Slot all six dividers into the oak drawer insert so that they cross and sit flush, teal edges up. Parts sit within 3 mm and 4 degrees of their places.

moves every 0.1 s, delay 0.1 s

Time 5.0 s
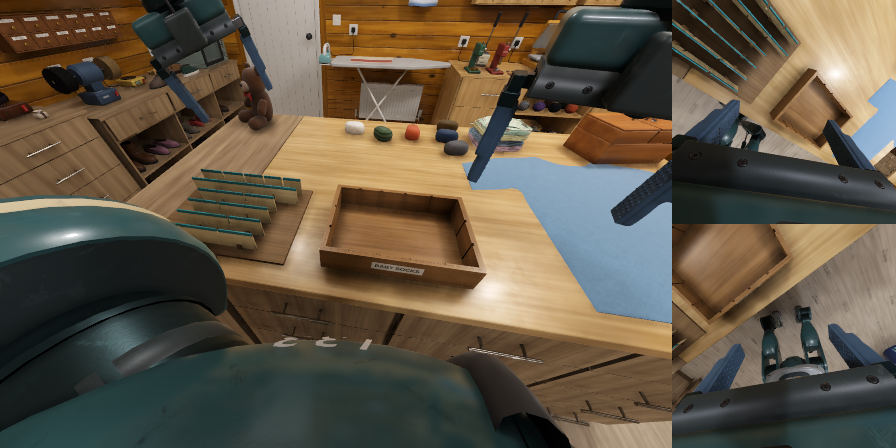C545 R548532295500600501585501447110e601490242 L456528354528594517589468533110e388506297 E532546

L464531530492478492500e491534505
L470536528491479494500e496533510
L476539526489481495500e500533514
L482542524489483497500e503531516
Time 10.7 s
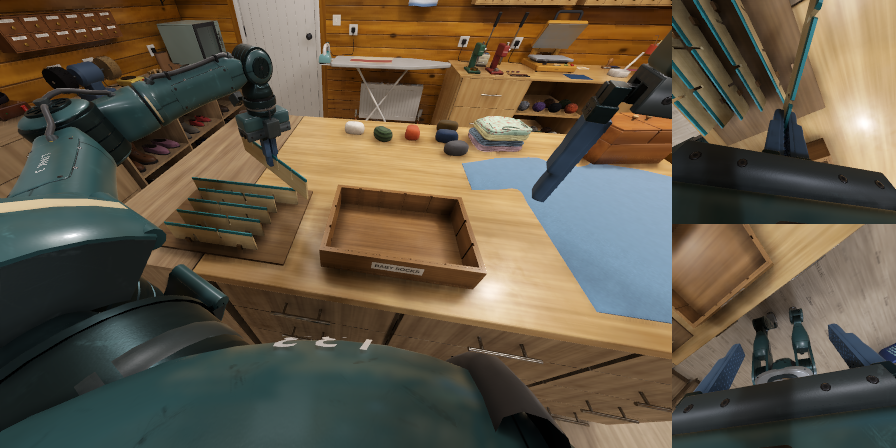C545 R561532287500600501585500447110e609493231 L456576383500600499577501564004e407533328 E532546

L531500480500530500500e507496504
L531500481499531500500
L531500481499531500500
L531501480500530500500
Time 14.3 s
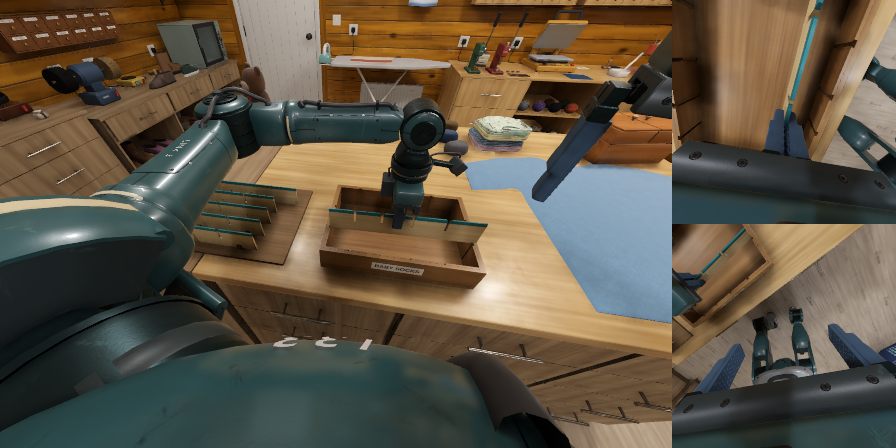C545 R561532287500600501585500447110e609493231 L531587338504600498485499401004e455535342 E532546

L499508500500500501500
L500510500500500502500
L501511500500500502500
L501513500500500502500
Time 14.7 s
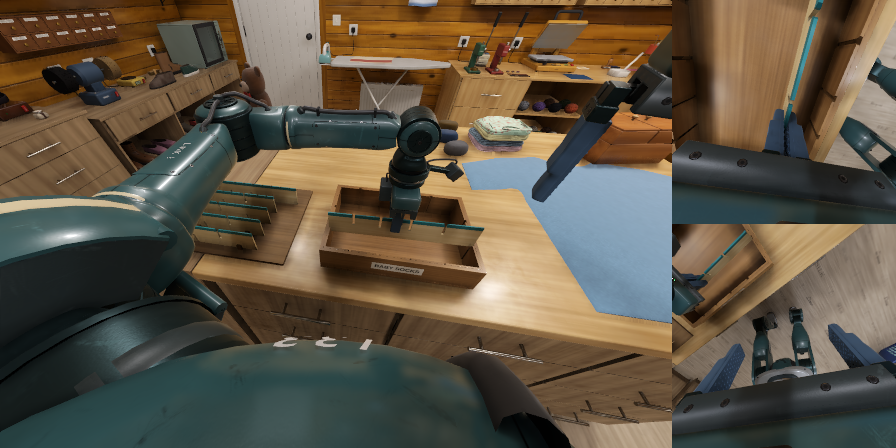C545 R561532287500600501585500447110e609493231 L530590338503600499485499401004e455536342 E532546

L501515499
L501516499
L501516499
L500515499
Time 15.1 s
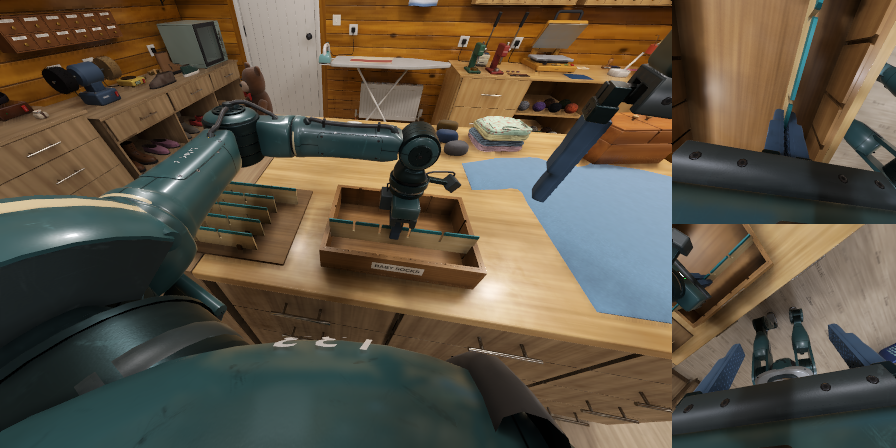C545 R561532287500600501585500447110e609493231 L531596338501600499485499401004e456539342 E532546

L500513499
L500510499
L500506499
L500503499
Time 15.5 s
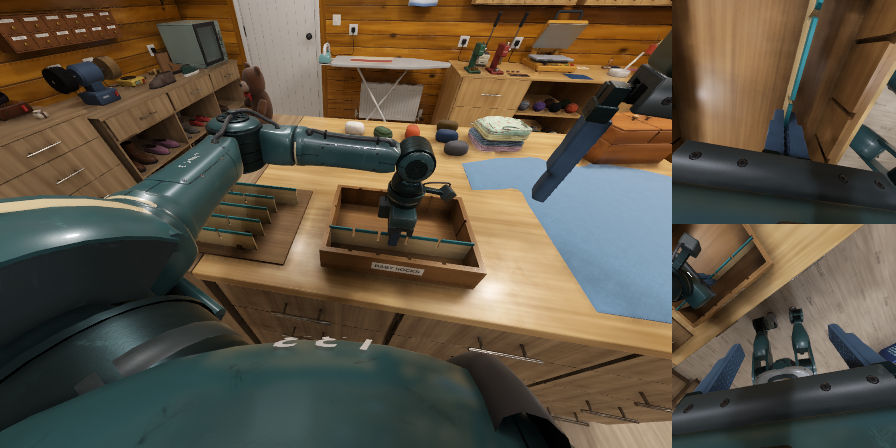C546 R561532287500600501585500447110e609493231 L531601338501600499485499401004e456542342 E532546

hold
hold
L500501499500500500513
hold
hold
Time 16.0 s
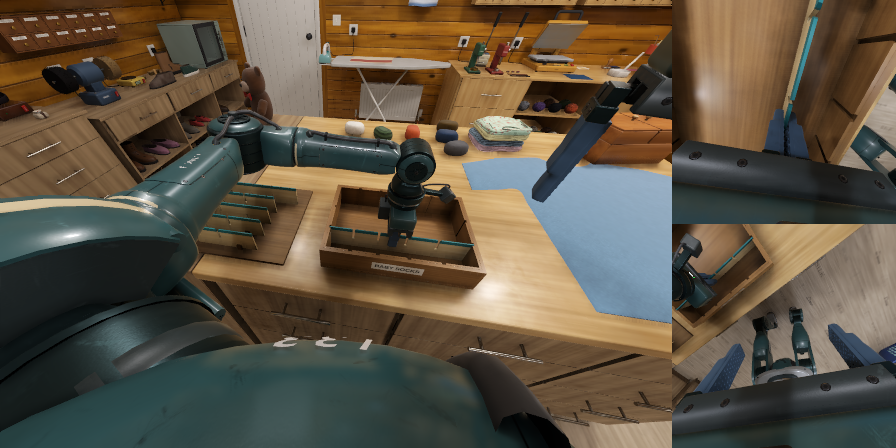C545 R561532287500600501585500447110e609493231 L531602338501600499485499401004e457542342 E532546

hold
L500494500500500500508
L500484500
L496472501
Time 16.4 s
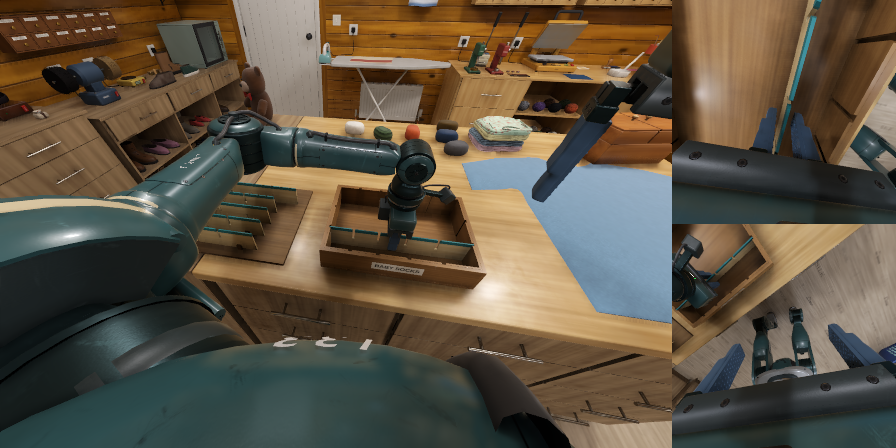C545 R561532287500600501585500447110e609493231 L531601337501600499485499401025e457542342 E532546

L488463501
L474465502
L458477502
L447489503
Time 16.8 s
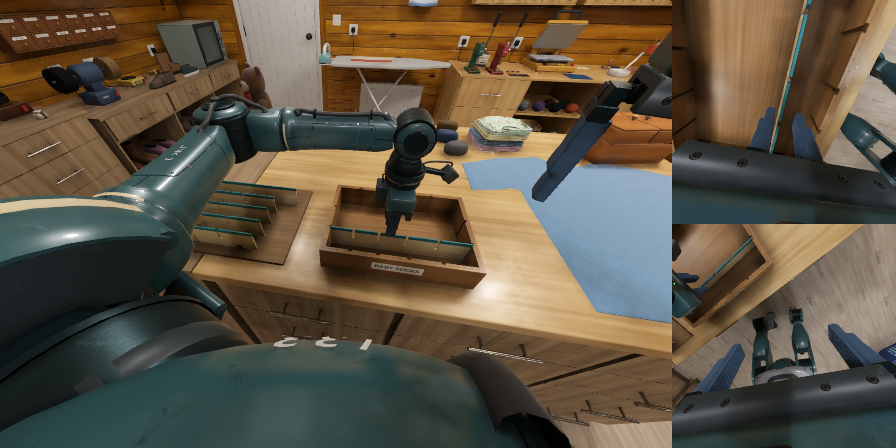C545 R561532287500600501585500447110e609493231 L526588338501600499485499401025e451536342 E532546

L442496502e443497492
L442498502e442498486
L443499502e443499481
L443500503e445499476
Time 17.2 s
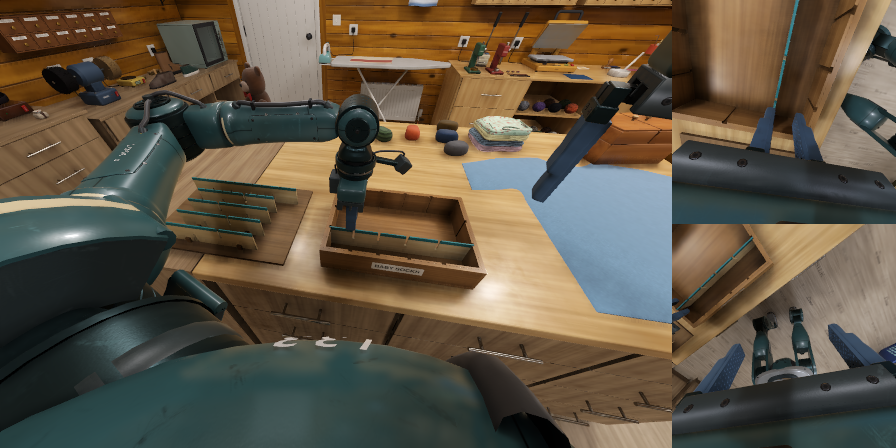C546 R561532287500600501585500447110e609493231 L506585338501600499485499401025e428535339 E532546

L443500503
L443499503
L443499502
L443500502
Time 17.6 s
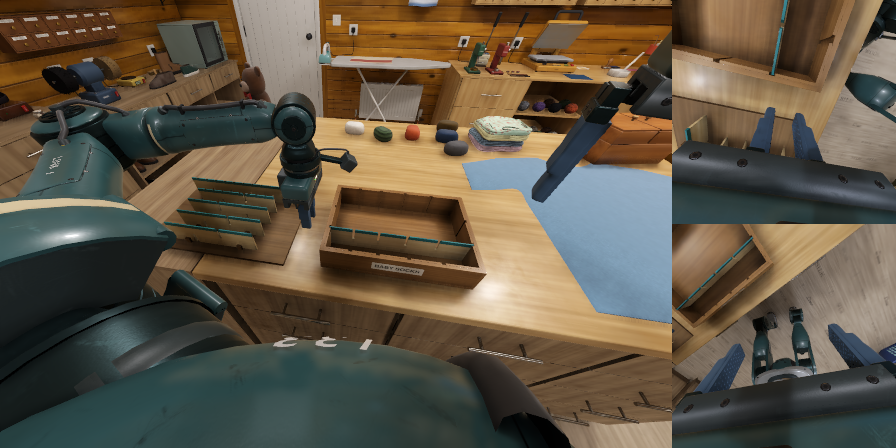C545 R561532287500600501585500447110e609493231 L479585339501600500485500401025e405535327 E532546

L443500503
L443499503
L443499503
L443500503e472500452
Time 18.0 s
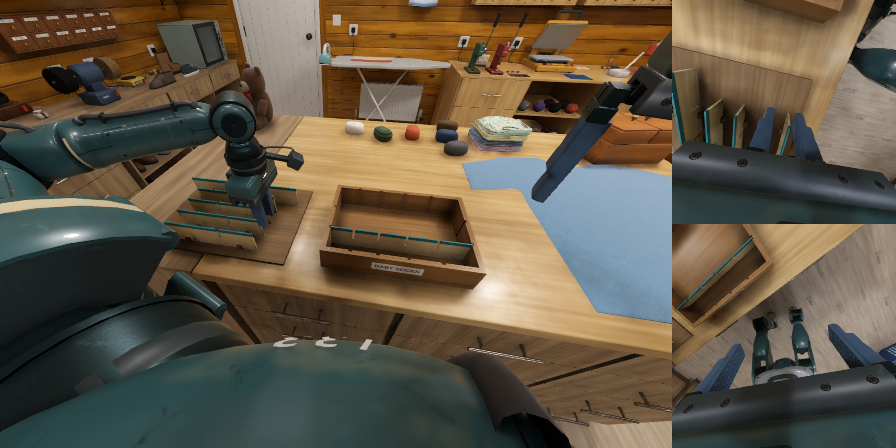C545 R561532287500600501585500447110e609493231 L458585340501600500485500401025e388535308 E532546

L443500503e477502454
L444502503e483502457
L447506503e488500463
L458511502e491500471
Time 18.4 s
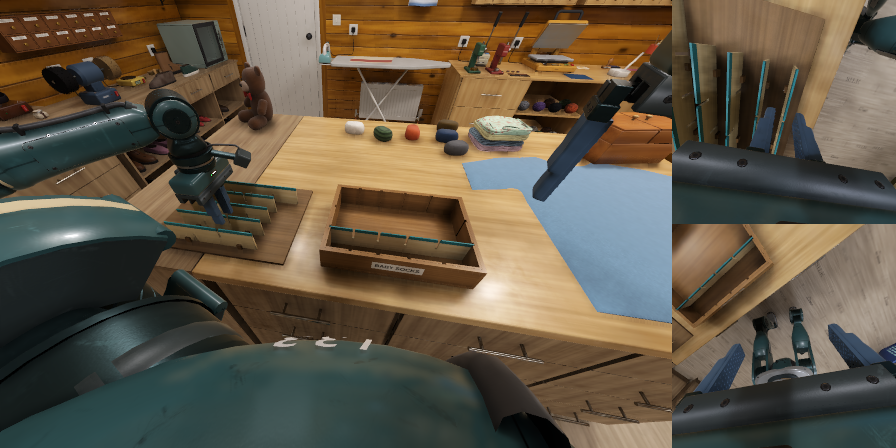C545 R561531287500600501585500447110e609493231 L431584341501600500485500401025e378535289 E532546

L474515502
L488513501
hold
hold
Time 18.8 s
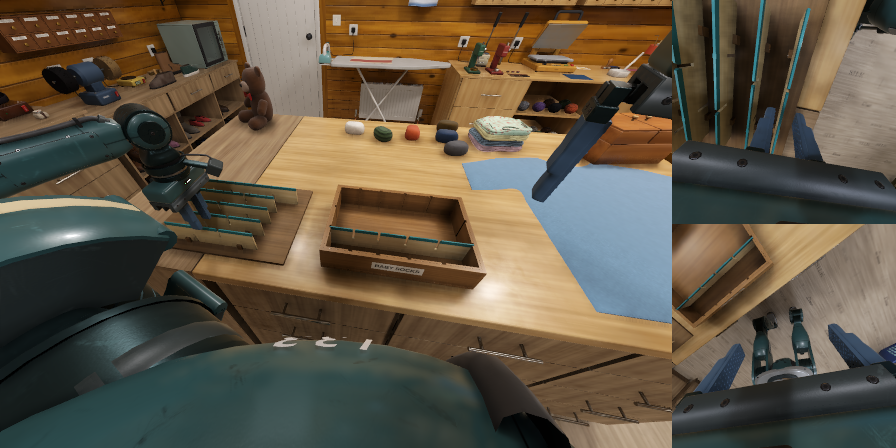C545 R561532287500600501585500447110e609493231 L419590341501600500485500401025e376535281 E532546

L501500500
hold
L500504500
L500510501
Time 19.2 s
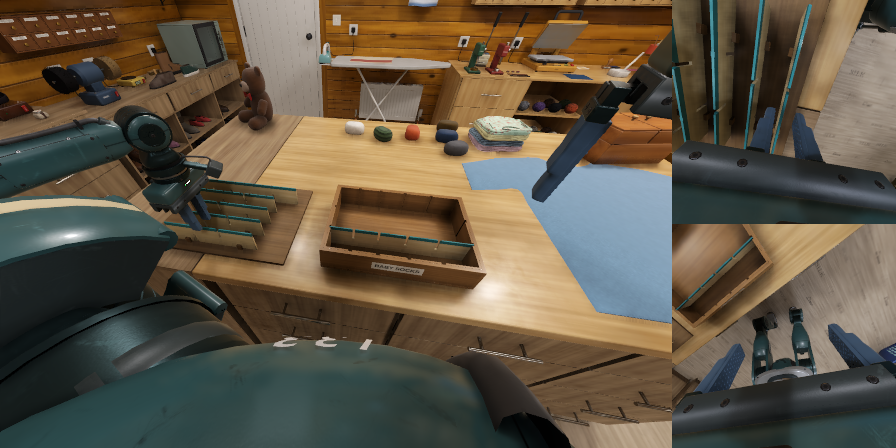C545 R561532287500600501585500447110e609493231 L419590341501600500485500401025e376535281 E532546

L500515501
L501519501
L501519501500500500494
L500517500
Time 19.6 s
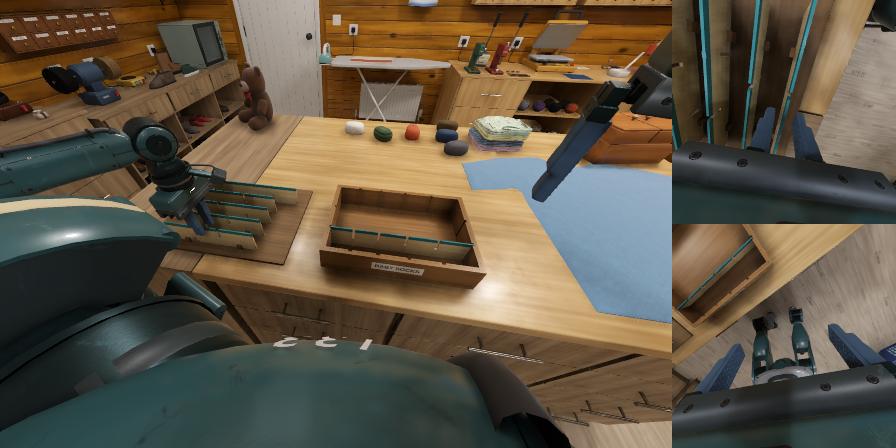C545 R561532287500600501585500447110e609493231 L419595342500600500485500401025e376534281 E532546

L499511499
L500505500
hold
L500500500
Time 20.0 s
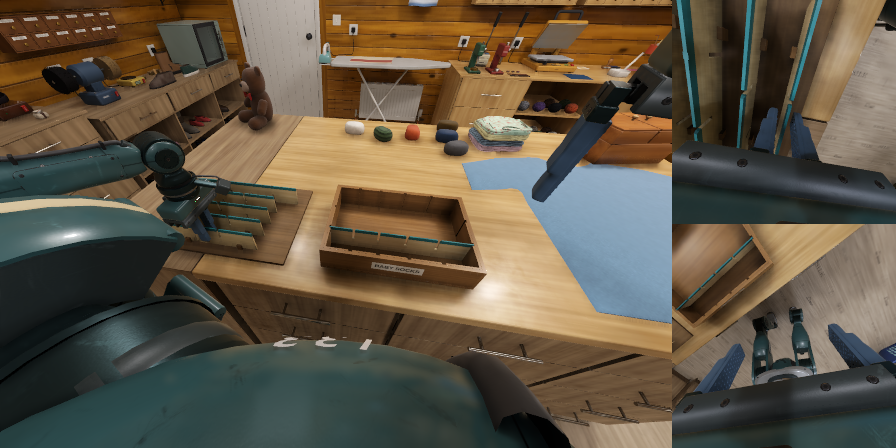C545 R561532287500600501585500447110e609493231 L419600342500600500485500401019e376534282 E532546

L500500500500500499482
hold
L500500500500500500500
hold
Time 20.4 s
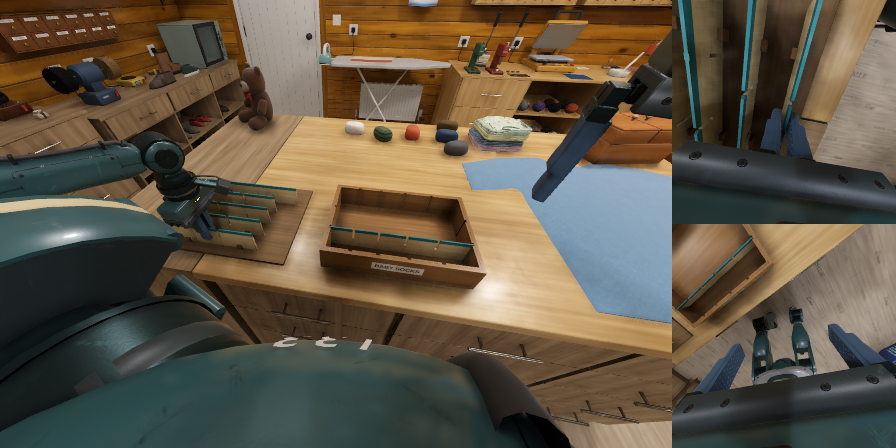C545 R561532287500600501585500447110e609493231 L419600342501600500485500401005e376534282 E532546

hold
hold
L500490500
L499478500e499504497
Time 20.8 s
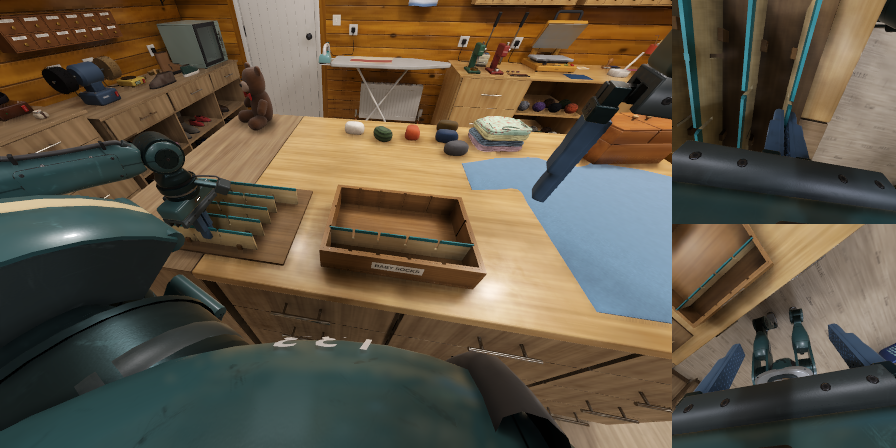C545 R561532287500600501585500447110e609493231 L419600342501600500485500401004e376534282 E532546

L500462501
L502453500
L515454500500497501500
L531461501500494501500
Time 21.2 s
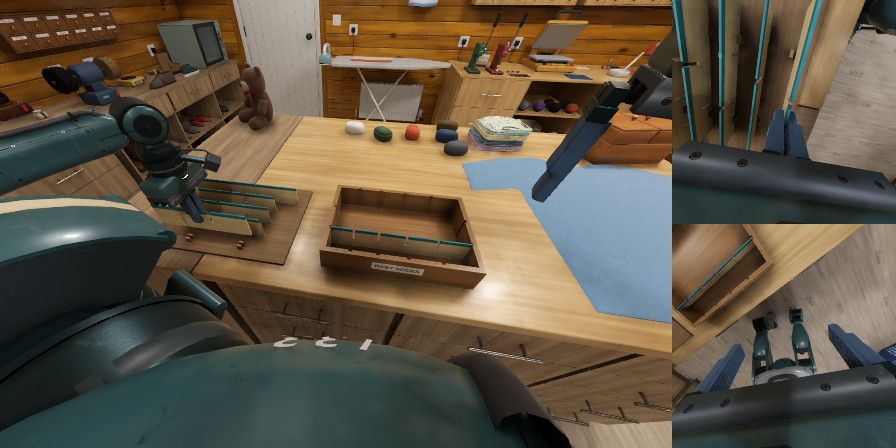C545 R561532287500600501585500447110e609493231 L419584342501600500485500401004e376535281 E532546

L545476501500489500500
L553489501500484500500
L557498500500481500500
L558500501500480500500
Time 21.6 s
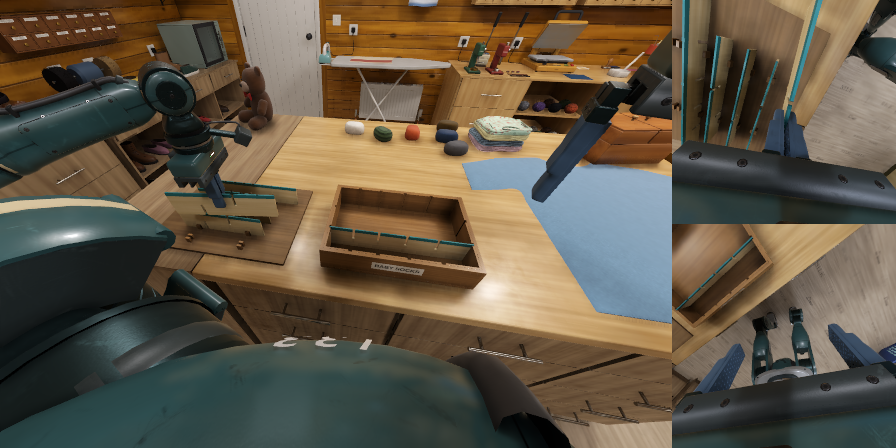C545 R561532287500600501585500447110e609493231 L439575342500600500503500400004e380534294 E532546

L557501501500480499500
L557501501500479499500
L557500501500479499500
Re500500499 L557500501500479500500e543498542
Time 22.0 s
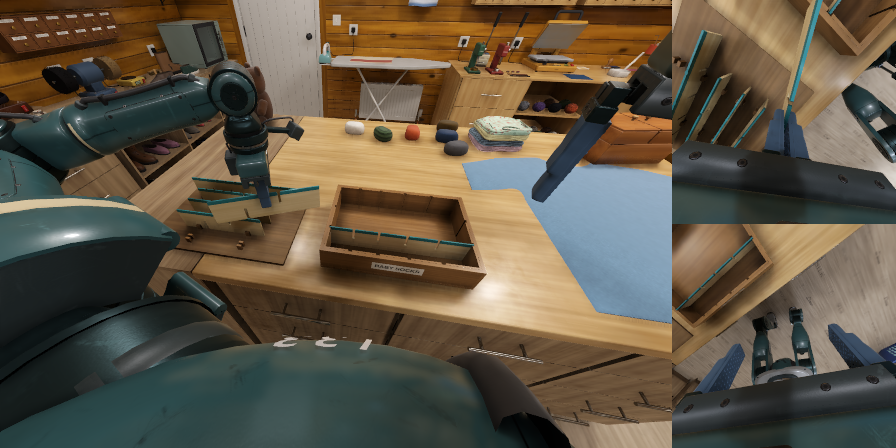C545 R561532287500600501585500447110e609493231 L459576343500600500528500404004e392534314 E532546

L556500501500480500500
L556500501501480500500
L557500501501480499500
L557501501500479499500
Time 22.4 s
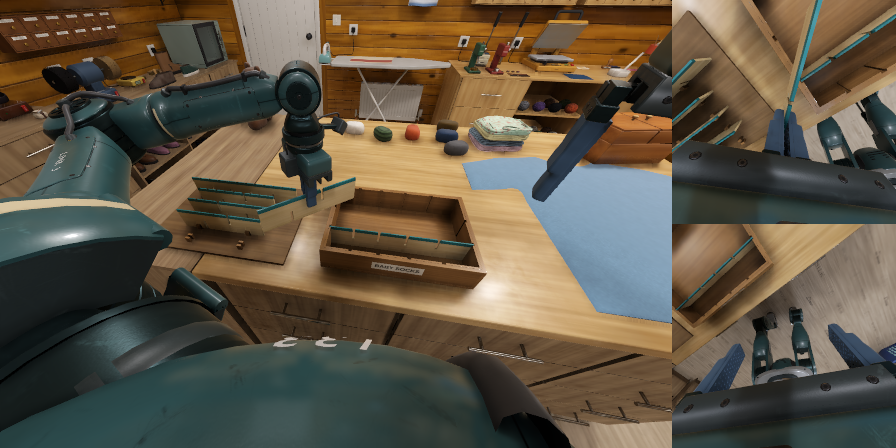C545 R561531287500600501585500447110e609493231 L486576344500600500557500418004e411534331 E532546

L557501501500479499500
L557500500500480499500e553495516
L557500500501480499500
L557500501501480499500
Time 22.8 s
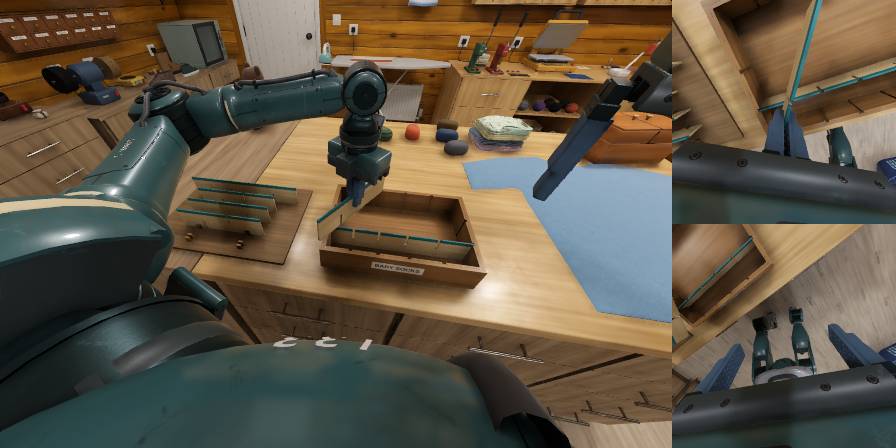C545 R561531287500600501585500447110e609492231 L510575344500600499578499438004e434532340 E532546

L557500501501480500500
L557500501500480499500
L557500501500480499500
L557502502501480499500
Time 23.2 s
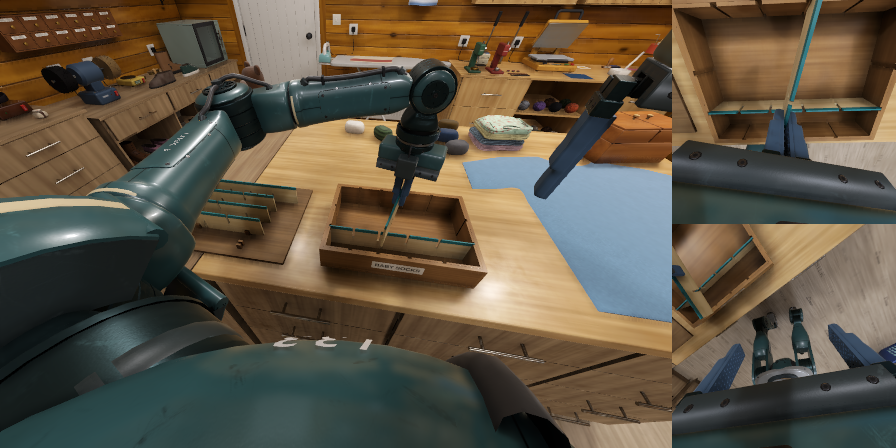C545 R561531287500600501585500447110e609492231 L534575345500600499593499463004e457531342 E532546

L555506501501484499500
L550510501501488499500e548500485
L535514501500493499500e533501488
L519516501e516506493
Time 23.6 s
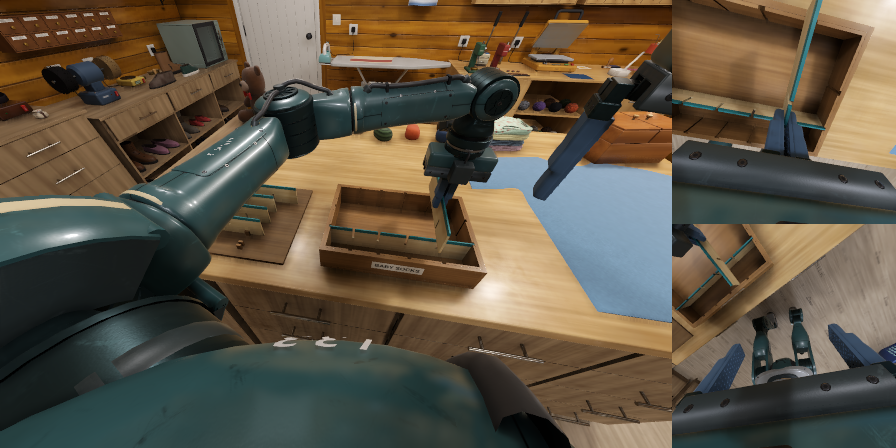C546 R561531287500600501585500447110e609493231 L555579345500600499599499484004e480532337 E532546

L506512502
hold
hold
hold
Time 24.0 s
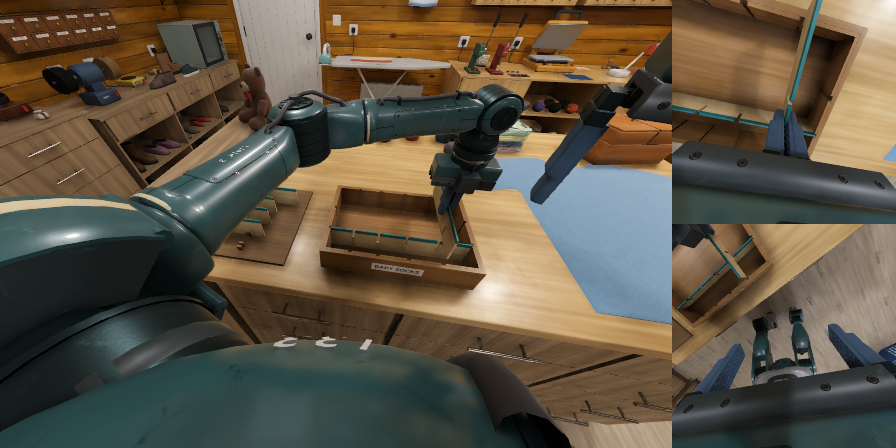C546 R561532287500600501585500447110e609493231 L558584345501600499599499485004e485534335 E532546

R500500500 L499502498502500500500
L497505497504500499500
L498506498504500499500
L499506499
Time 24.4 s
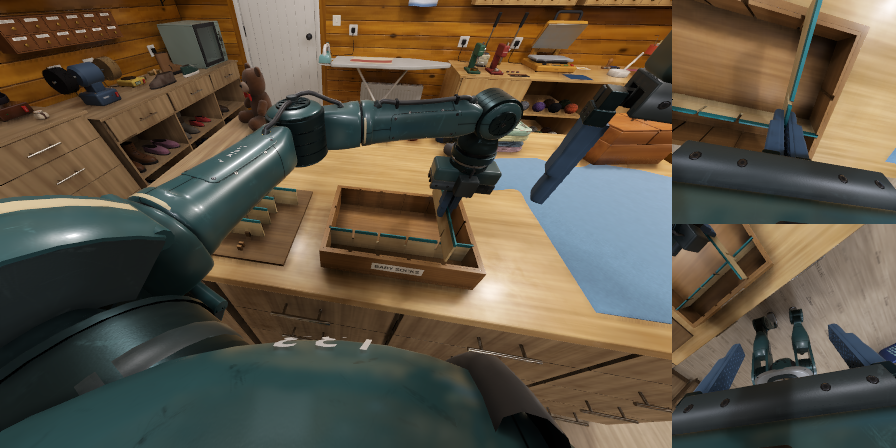C545 R561532287500600501585500447110e609493231 L558585345502600503599499485004e483534336 E532546

L500506498
L499507497
L499507498
L500508499499500500500
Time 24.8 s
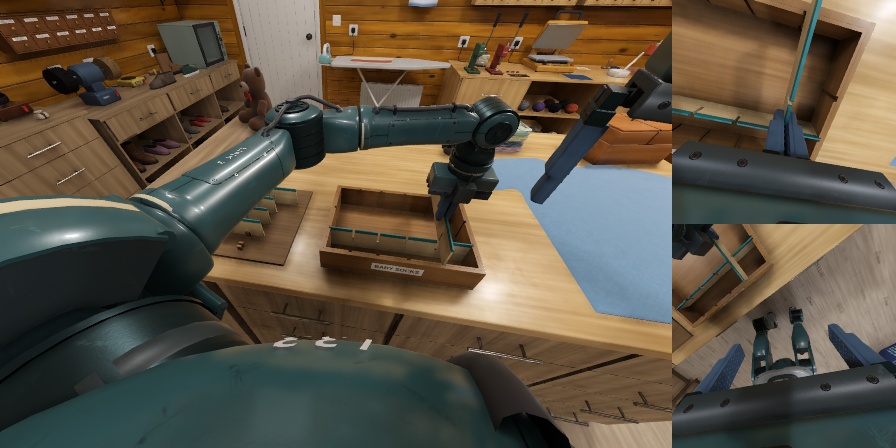C545 R561532287500600501585500447110e609493231 L557587344502600504599499485004e483536336 E532546

L500509499498500501500
L501511500497500501500
L501514500497500500500
L501516500497500500500
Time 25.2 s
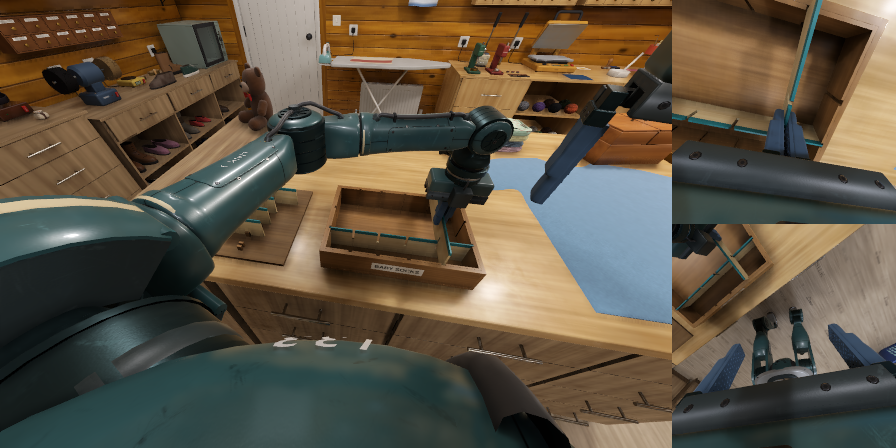C545 R561532287500600501585500447110e609493231 L557591344501600502599499485004e483538336 E532546

L500516500
L500516500
L500515499
L500513499
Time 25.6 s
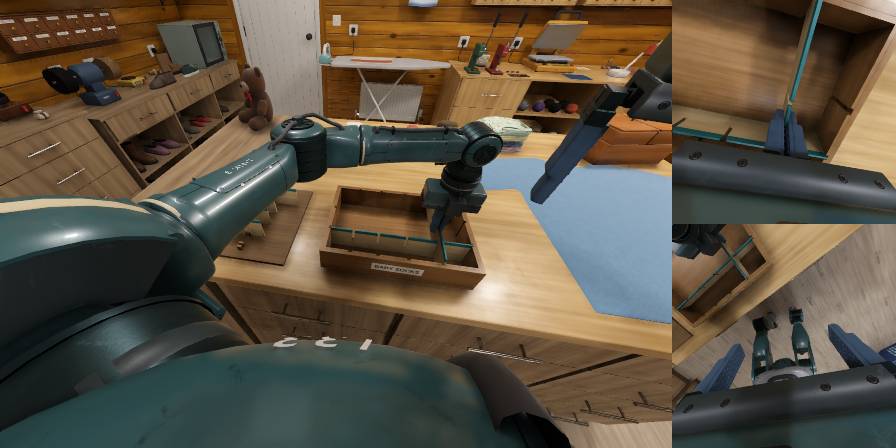C545 R561532287500600501585500447110e609493231 L558598345501600499599499485004e483542335 E532546

L501510499
L501506499
hold
hold
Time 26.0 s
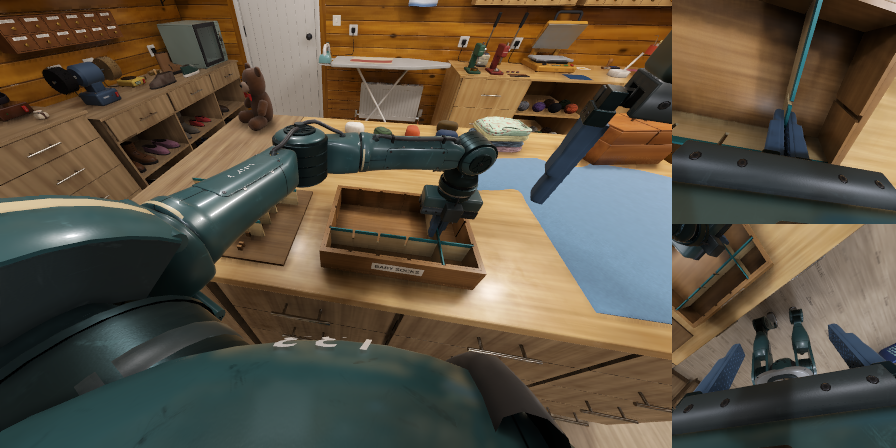C545 R561532287500600501585500447110e609493231 L558602345501600499599499485004e484544335 E532546

hold
L500501499500500500513
hold
hold
hold
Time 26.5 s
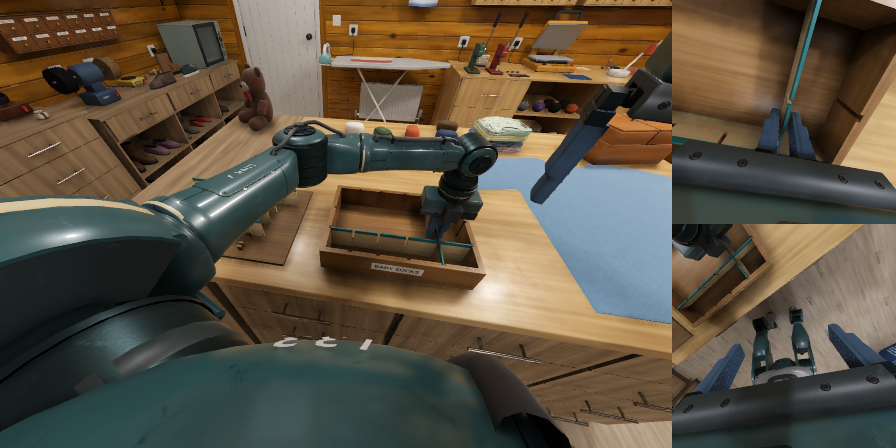C545 R561532287500600501585500447110e609493231 L558602344501600499599499485014e484544335 E532546

L500494501500500500508
L500485501e500490501
L497474501e496484503
L490464501500501500500e489480506
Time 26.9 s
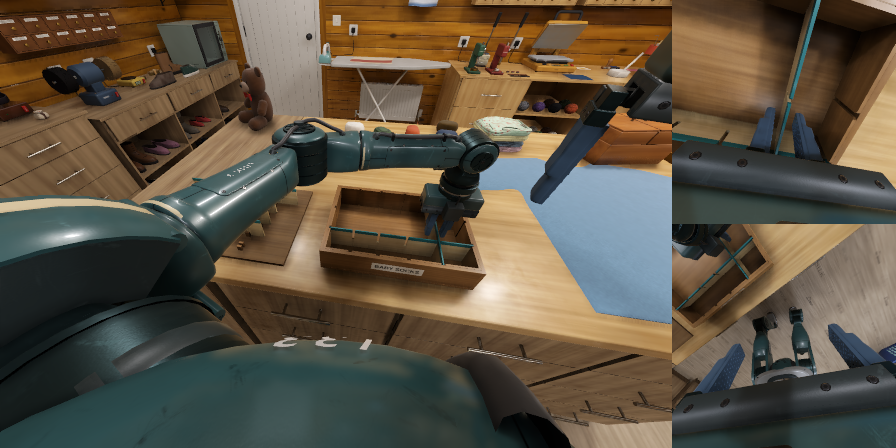C546 R561532287500600501585500447110e609493231 L558600344501600499599499485025e484543335 E532546

L476465501500505500500
L460475503500510500500
L449488504500514501500
L446496505499517501500
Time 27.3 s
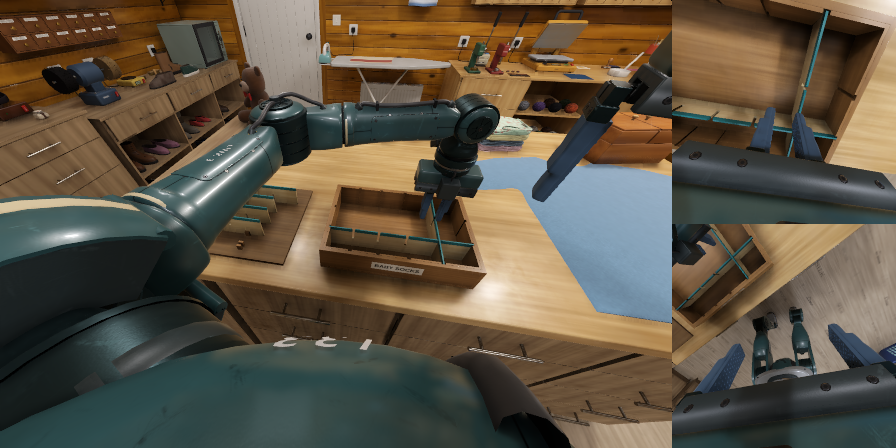C545 R561532287500600501585500447110e609493231 L549586345502600500598498478025e474535339 E532546

L447499504499519501500
L446500504499519501500e447500504
L446500504500519501500e447498500
L446500504500519501500e448499496
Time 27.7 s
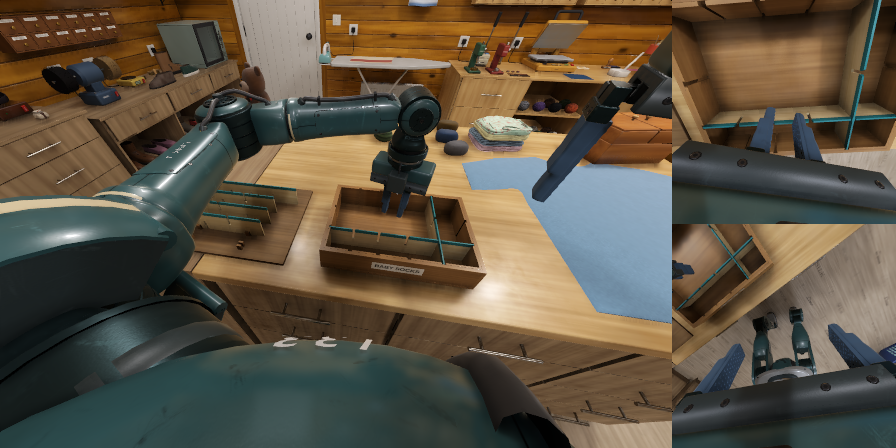C545 R561532287500600501585500447110e609493231 L529584346501600500590499457025e452536342 E532546

L447500504499520501500e449500492
L447500504499519501500
L447500504500519500500
L447500504500519500500
